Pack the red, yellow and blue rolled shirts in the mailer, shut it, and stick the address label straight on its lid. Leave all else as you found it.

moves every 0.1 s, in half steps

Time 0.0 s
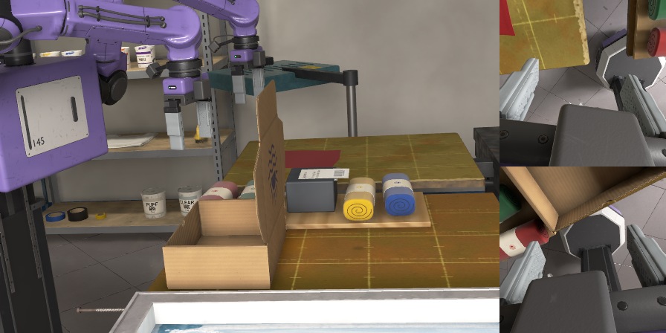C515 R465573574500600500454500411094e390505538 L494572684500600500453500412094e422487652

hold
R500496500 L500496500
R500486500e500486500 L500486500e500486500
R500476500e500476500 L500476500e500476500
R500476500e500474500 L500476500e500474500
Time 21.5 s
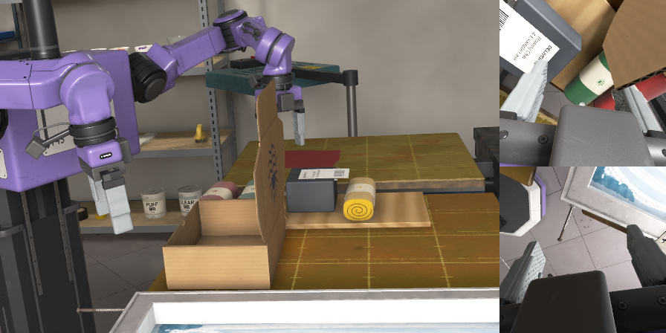C515 R439585498508600504544500410094e351524490 L513589616500600499407500464076e487527695

L640536516503550507500
L638548495501550508500
L633558478500552506500e545504412
L628566465500552506500e548514397
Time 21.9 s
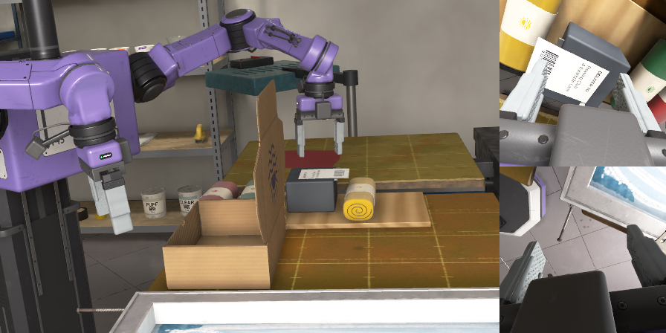C515 R439585498508600504544500410094e351524490 L534596615495600501401495490076e491527687

L622574454500552504500
L608574451499548503500
L589568452498540501500
L563550463498530501500
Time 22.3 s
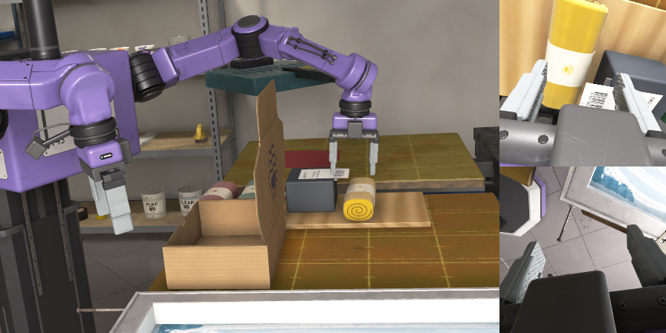C515 R440585498508600504544500410094e351524490 L550606609493600502401493514076e498531670

L538532477
L517516489
hold
hold
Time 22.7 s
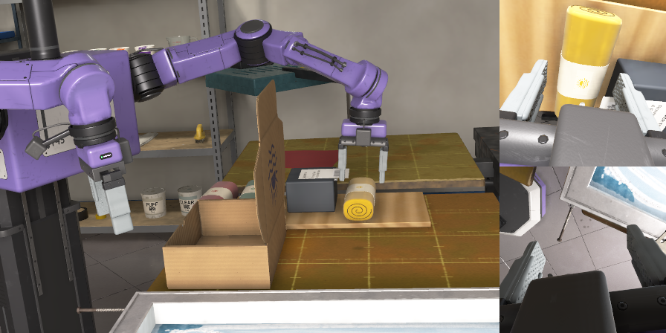C515 R439585498508600504544500410094e351524490 L553609607493600502402493520076e500534664

hold
L498522501
L498544501500502500500
L496562501
L496568500
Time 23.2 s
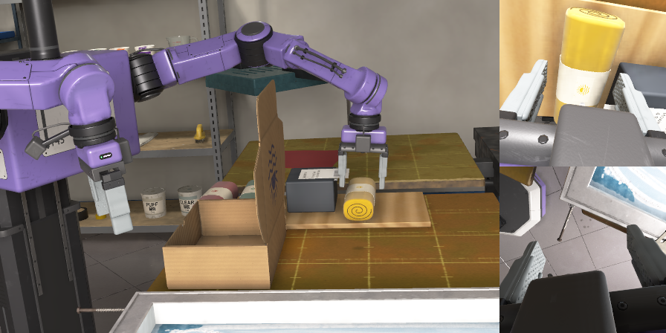C515 R439585498508600504544500410094e351524490 L553614607493600502402493520076e500535663

L494566500
L496556500
L496538501e503522501
Le501516504
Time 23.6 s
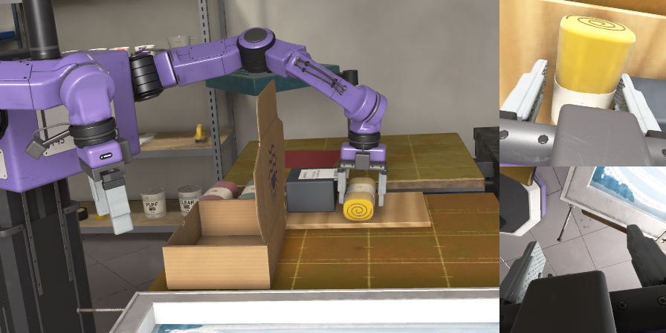C515 R439585498508600504544500410094e351524490 L552623607493600502402492521076e501539662

hold
L500502500
hold
L500500500500500500481
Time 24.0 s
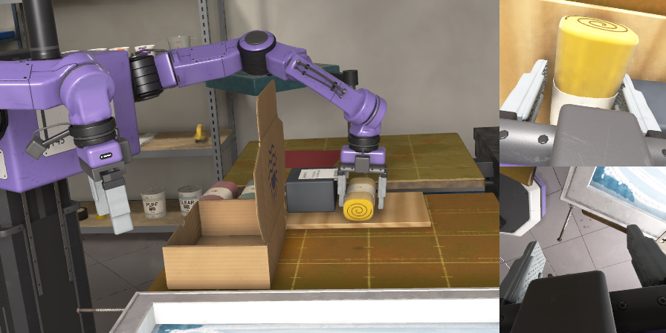C515 R439585498508600504544500410094e351524490 L552624607493600502402493521076e501540662

hold
hold
L500500500
L502496499
L516474496
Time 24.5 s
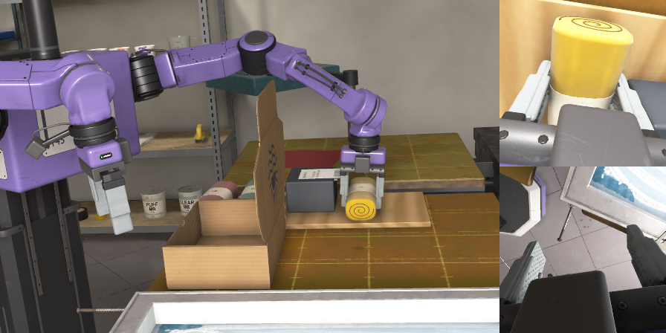C515 R439585498508600504544500410094e351524490 L552624607493600502402493521065e501540662

L531442492
L539404489499496498500
L534374489499492498500
L512356493499484498500
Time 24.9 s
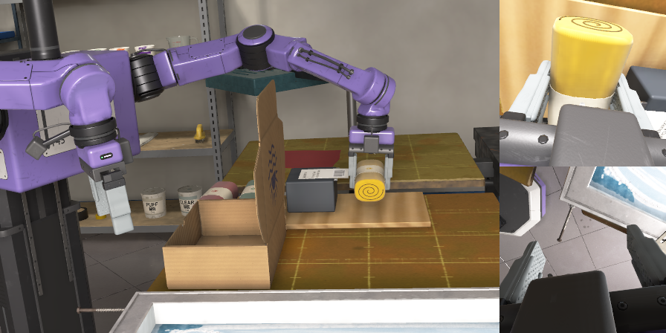C515 R440585498508600504544500410094e351524490 L557613606493600501402493519065e501537660

L485350500499480498500e485438527
L454354509497474499500
L430360514498470501500
L413370519498464501500
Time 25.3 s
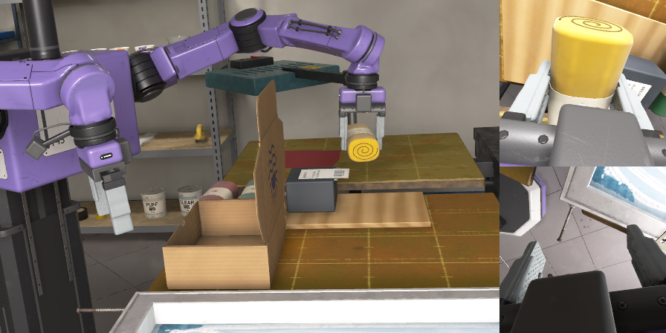C515 R440585498508600504544500410094e351524490 L553591606494600499400495507065e498527666

L398378519498460501500
L385390519498456501500
L375398517498454501500e454460580
L368408515499452503500e454466574
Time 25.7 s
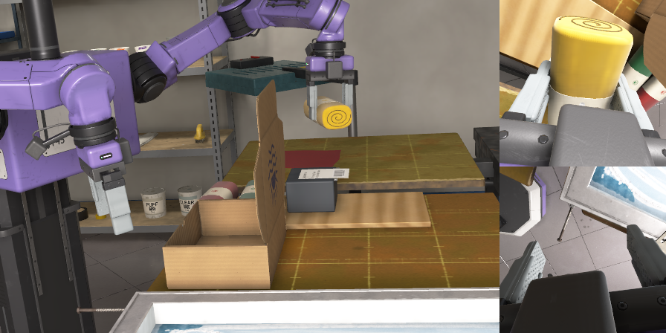C515 R439585498508600504544500410094e351524490 L537573608496600497401495485065e491518679

L363418513501452502500e455470565
L356430505501450502500e455470556
L350444496501448502500e464482546
L348462484503448501500e479494530
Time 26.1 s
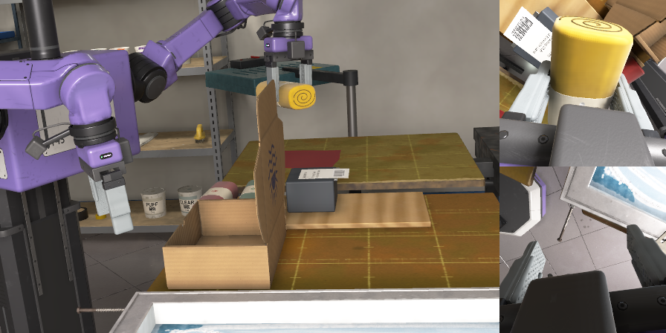C515 R440585498508600504544500410094e351524490 L516561609497600495408495460065e484514688

L347482472503448503500e494500511
L357510453503448503500e500488485
L370536433503448503500e504470455
L394564415503448503500e506456427
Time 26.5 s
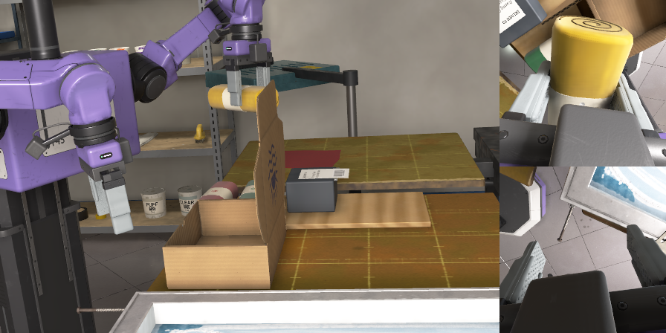C515 R439585498508600504544500410094e351524490 L492562602498600496425496434065e483512688

L415584402504448500500e511452401
L440600397504448500500
L460608391503448501500
L478614390503448501500
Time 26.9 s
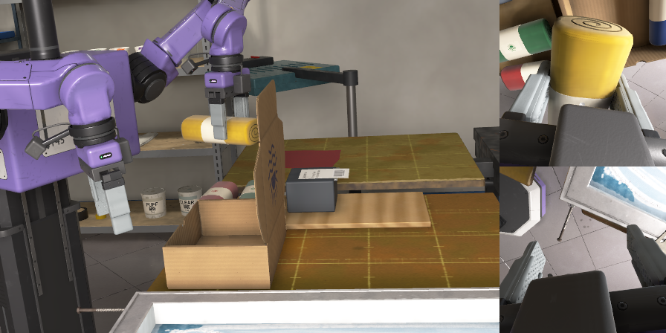C515 R439585498508600504544500410094e351524490 L484574588499600499443498418065e485505672

L491618390502448499500
L500620390501448497500
L506618395501448497500
L508606406499454498500
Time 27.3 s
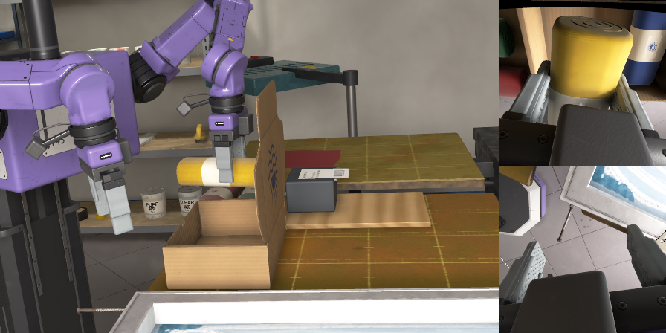C515 R439585498508600504544500410094e351524490 L484593570499600501471500404065e486504649

L509588424499462498500
L506558448497474499500
L504532473
L500514489
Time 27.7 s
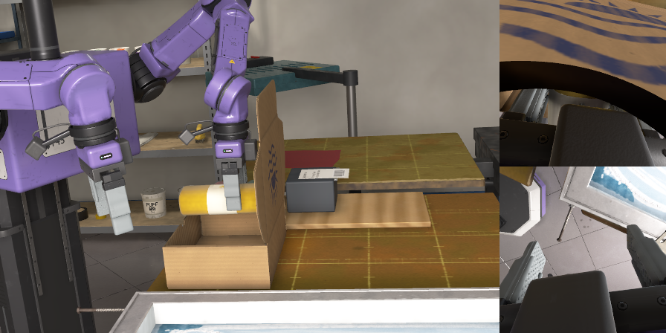C515 R439585498508600504544500410094e351524490 L485603562500600500485500401065e485507636

hold
hold
hold
L507522497e510518494
L514548497501502502500e518532485
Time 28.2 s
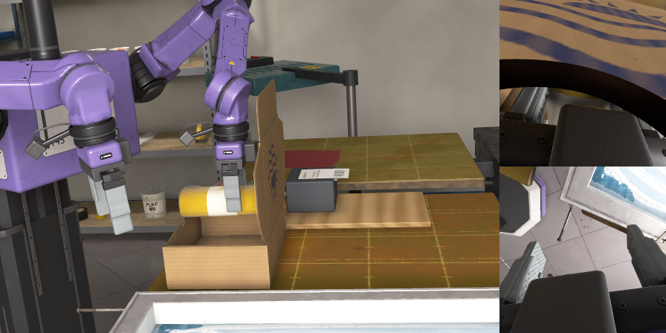C515 R439585498508600504544500410094e351524490 L485603561500600500485500401065e486508635

L514578497e520546475
L512598497e519552467
L505596496500500500500e514550464
L501584491
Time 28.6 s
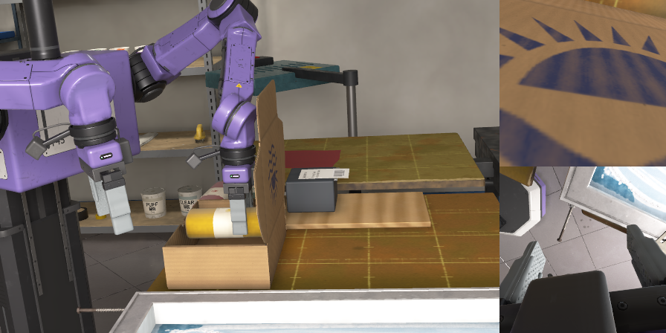C515 R440585498508600504544500410094e351524490 L487614561499600500484500401065e489515631

L499564486
L496548480
L498532484
hold
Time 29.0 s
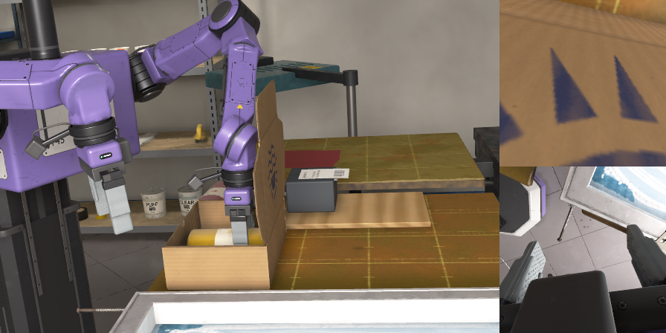C515 R439585498508600504544500410094e351524490 L487625559499600500484500401065e489520626

hold
hold
hold
L498500501500500500510
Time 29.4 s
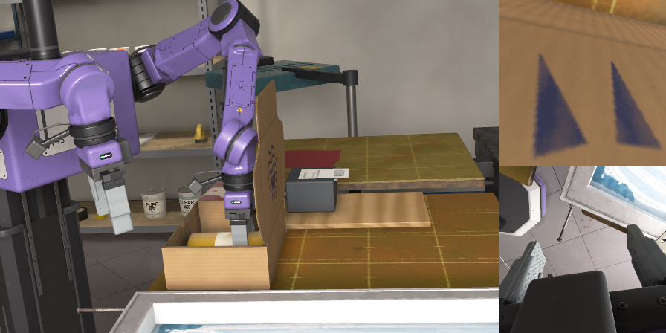C515 R439585498508600504544500410094e351524490 L487626558500600500485500401065e489521625

L498500501500500500505
hold
L500500500
L500486500
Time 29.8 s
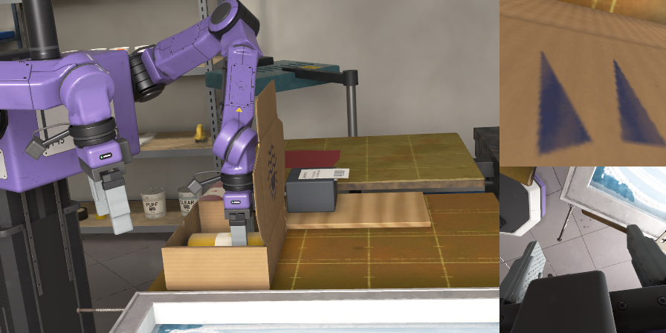C515 R439585498508600504544500410094e351524490 L487626558500600500485500401070e489520625

L500466500
L500436500e496470523
L498410501e493458533
L490394502e489450537
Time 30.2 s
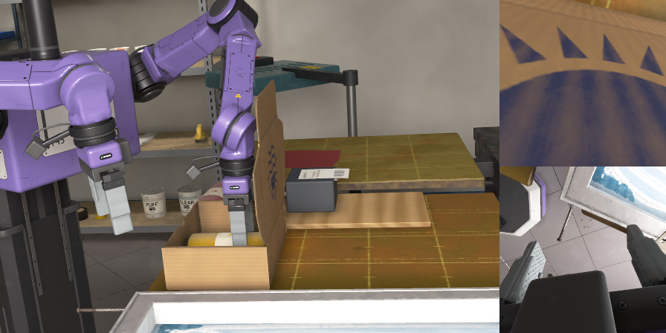C515 R439585498508600504544500410094e351524490 L487619558500600500485500401070e488517627

L480388504e482444535
L472398505e480448531
L472414505
L478440504
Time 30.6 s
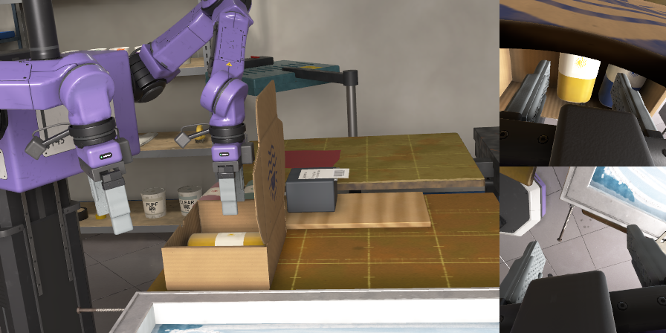C515 R439585498508600504544500410094e351524490 L483602558500600500485500401070e485509633

hold
L494484502
hold
hold
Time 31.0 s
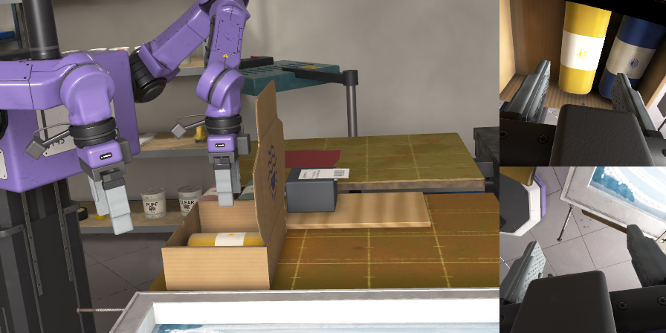C515 R439585498508600504544500410094e351524490 L482599559500600500485500401070e484506634

hold
L500500500 B500500501
B498500509
B495500525
B491500544
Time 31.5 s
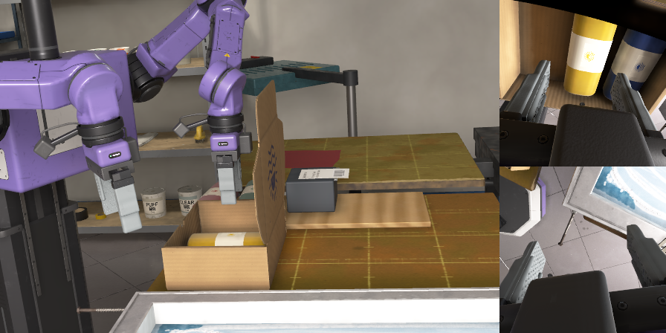C515 R442585499508600504546500411094e354524490 L483599562500600500487500401070e483506637

R502498506 L502500506 B489499558
B487499566
R502498506 B486499569
L499500503 B486499566
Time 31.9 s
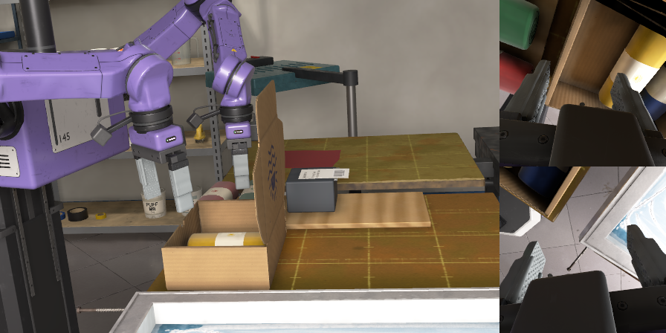C515 R458585517507600505562500421094e374524491 L487599585500600500505500400070e474506659

L498498501 B488499559
R499500498 B491500546
B495500529
R500502496 L500500496
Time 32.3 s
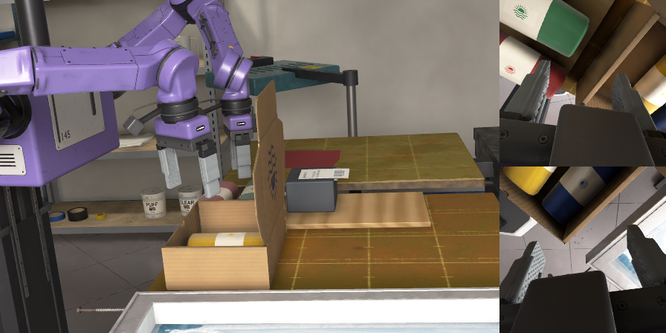C515 R468584531506600506572500430094e388524494 L487599603500600499519500402070e464506674

R500502494
L500500494
hold
hold
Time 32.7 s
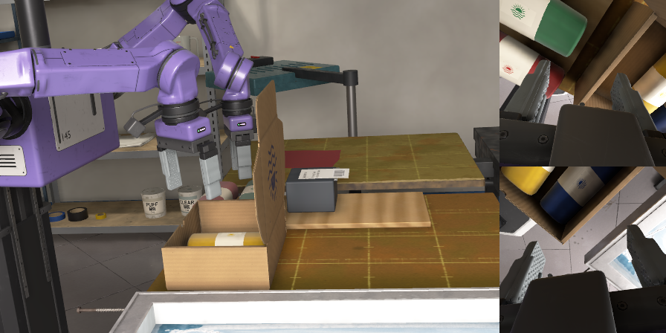C515 R468585530506600506572500430094e388524493 L487599602500600500519500402070e464506674

hold
hold
R499500498
hold
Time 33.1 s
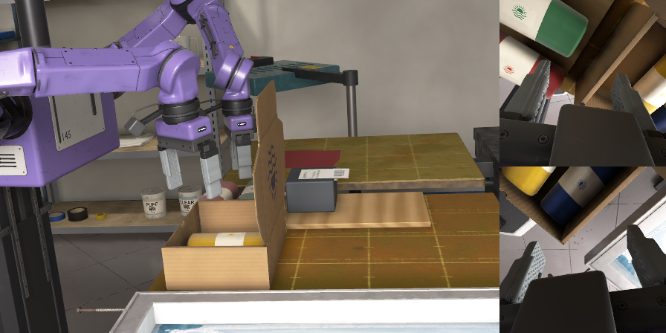C515 R468585531506600506572500430094e388524493 L487599602500600500519500402070e464506674

hold
hold
R497500497 L496502506500512500511
R494500491500502500500 L493504509500524500500
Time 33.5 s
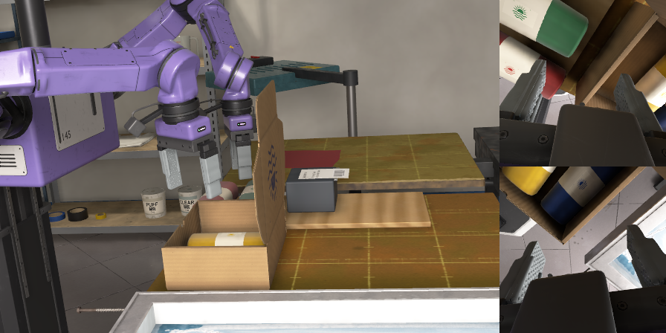C515 R468585530506600506572500430094e388524493 L487599603500600500517500401081e464506674

R490500485 L489506515500536500500
R486500482500504500500 L486508518500544500500
R483500479500504500500 L485508521500550500500e510516531
R480500476500506500500 L483510524500552500500e511518534
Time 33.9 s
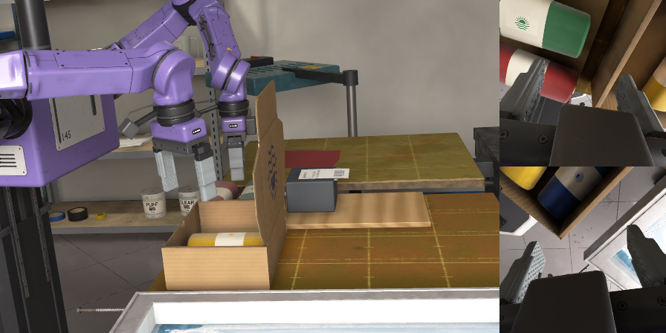C515 R466585528506600506570500429094e385525492 L485600605500600500494500400081e464507677

R478498472 L483510524500554500500e511520534
R477498468500506500500 L483510524500554500500e511518532
R474500467500506500500 L483510522500554500500e508518531
R474500467500506500500 L485510521500552500500e507518529
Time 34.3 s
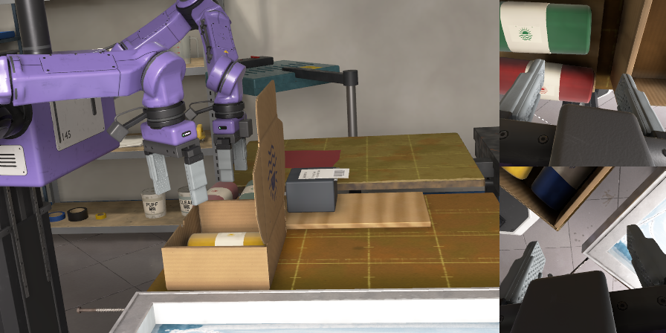C515 R463585523507600506568500427094e381527491 L482601609500600500466500406081e466510683

R474500467500506500500 L483510524500552500500e507518529
R474500467500506500500 L483510524500552500500e507518529
R474500467500506500500 L483508524500554500500e505518530
R474500467500506500500 L483510524500554500500e505520530
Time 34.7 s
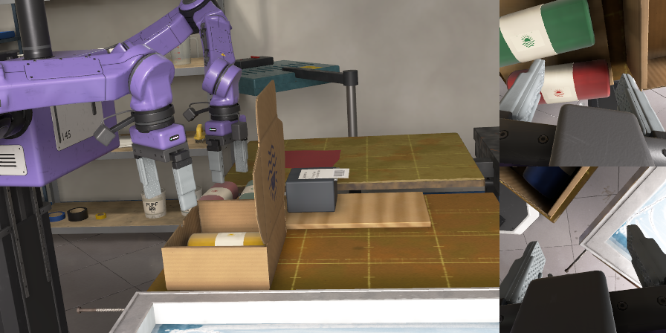C515 R459585518507600506566500425094e375529489 L480603612500600500441500419081e467513687

R474500467500506500500 L483510524500554500500e505520528
R476500466501506502500 L483510522500552500500e505520528
R476500466501506502500 L485510521500552500500e504520526
R476500466499506503500 L485510521500552500500e504522526
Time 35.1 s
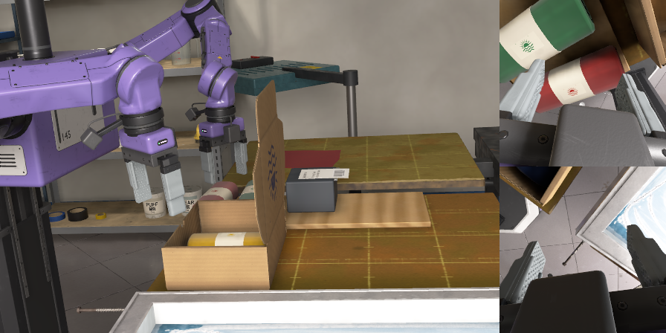C515 R455585513507600506564500423094e370532488 L477604615500600500423500436081e468516692

R474500467498506501500 L485510523500552500500
R475500469498506501500 L483510524500554500500
R478500472500506500500 L483508524500554500500
R480500476 L483510524500554500500
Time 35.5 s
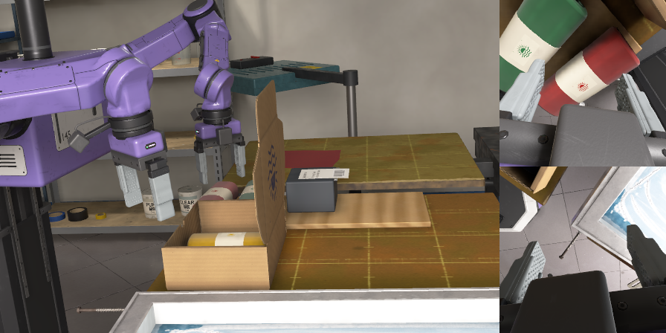C515 R452585508507600505561500421094e366535487 L475606619500600500408500460081e468519696

R482500477500504500500 L483510524500552500500
R486500482500504500500 L483510524500552500500e500522528
R490500485 L483510524500552500500e500524528
R491500488 L483510522500554500500e500524528
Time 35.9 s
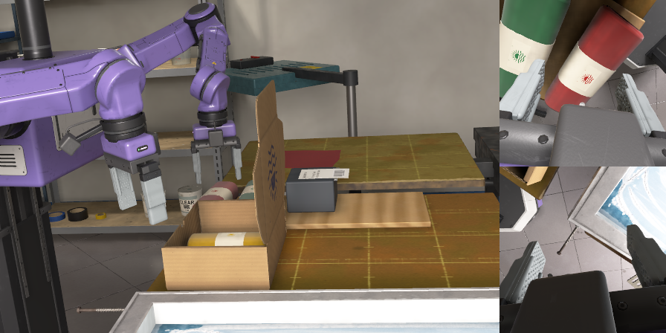C515 R449585505507600505559500420094e363537487 L472607623500600500400500490081e468522700

L485510521500552500500e498522529
L485508521500552500500e497520525
L486508520500546500500e496518523
L488508518500538500500e497514519
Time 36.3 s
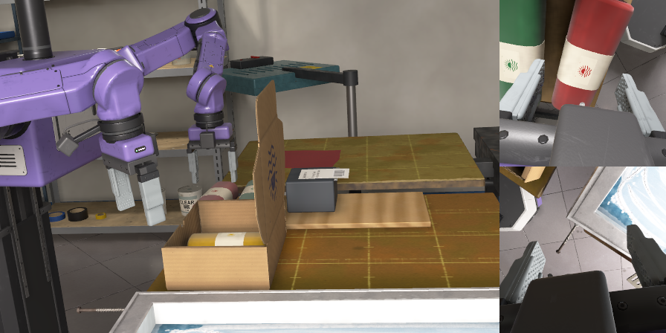C515 R449585504507600505559500419094e362537487 L470609625500600500401500515081e467525704

L494504511500524500500e498510511
L496502506
hold
L500500500500502500500
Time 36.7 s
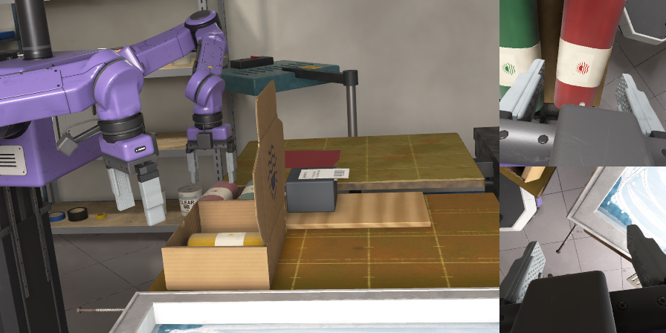C515 R449585504507600505559500419094e362537487 L469609627500600500403500525081e467527706

L500500500
hold
L500504500
L498522501
L499544503
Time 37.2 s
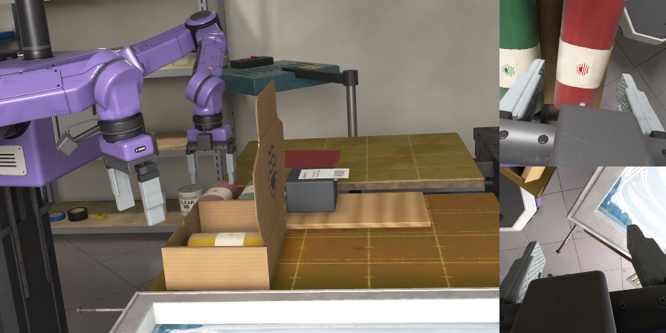C515 R449585504507600505559500419094e362537487 L469611627500600500403500525081e467527706

L499562503
L501568502
L501564502e514532486
L500556500e513530489
